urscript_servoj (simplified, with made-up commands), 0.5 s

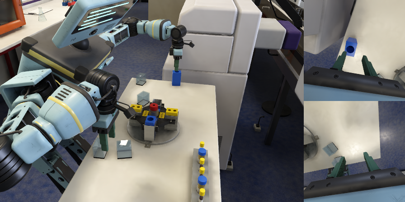R joints 130 76 -75 135 112 -106 64, 329 -319 197, 0 1 -100, -1 -100 -1, 55. L joints 147 74 -116 97 98 -92 31, 469 479 127, -1 0 -100, 17 -99 0, 48. Torso joints 397. Base. Camera 575 -911 727, -15 84 -52, 98 18 1
right: servoj([2.2640, 1.3212, -1.3157, 2.3585, 1.9525, -1.8479, 1.1091])
right: rq_move(127)
left: servoj([2.5580, 1.2933, -2.0203, 1.7009, 1.7089, -1.6003, 0.5484])
left: rq_move(144)
set_torso([0.397])
set_base([0.000, 0.000, 0.0000])

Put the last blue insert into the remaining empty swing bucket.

left: servoj([2.5329, 1.2936, -2.0203, 1.6501, 1.6905, -1.5834, 0.5063])
